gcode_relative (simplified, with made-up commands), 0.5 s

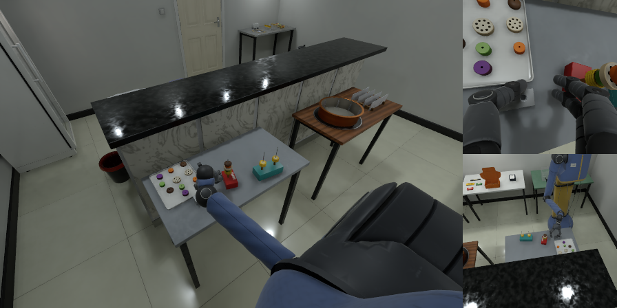R 766 -416 88, 45 -30 -84, -24 -95 21, 48, tips 0 -36 177, 15 35 178, -15 34 178. Base. Head -38 42. Camera 121 -58 956, 58 -46 -67, -62 -78 0

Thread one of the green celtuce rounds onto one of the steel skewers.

G91 G1 X87.8 Y79.4 Z-15.1 A-3.6 B-11.3 C5.9 S48.0
